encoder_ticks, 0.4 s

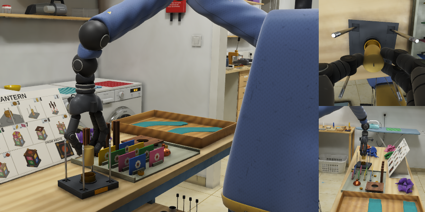R joints 120 5 -116 106 -60 22 -71, 655 135 135, 0 0 -100, -16 -99 0, 28, tips 0 -25 176, 15 24 178, -15 27 178. Torso joints 626. Camera -242 975 506, 58 -79 -19, -80 -59 2
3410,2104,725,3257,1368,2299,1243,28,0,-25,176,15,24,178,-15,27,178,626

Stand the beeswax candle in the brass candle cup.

3391,2100,711,3263,1381,2270,1247,14,0,-16,173,15,17,176,-15,21,176,625
